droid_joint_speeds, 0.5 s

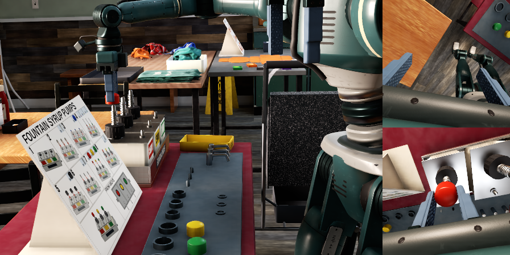R joints 96 67 -101 84 93 -85 37, 483 -437 229, 0 0 -100, -34 -94 0, 35. L joints -4 113 26 121 121 -96 38, 321 340 409, 0 0 -100, 0 -100 0, 110. Torso joints 481. Base. Camera 679 1116 499, -25 -94 -23, -96 26 -3

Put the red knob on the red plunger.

[-0.06, 0.00, -0.01, 0.01, -0.02, 0.07, 0.02, 1.00, 0.00, 0.00, 0.00, 0.00, 0.00, 0.00, 0.00, 0.00, 0.000, 0.000, 0.000, 0.000]
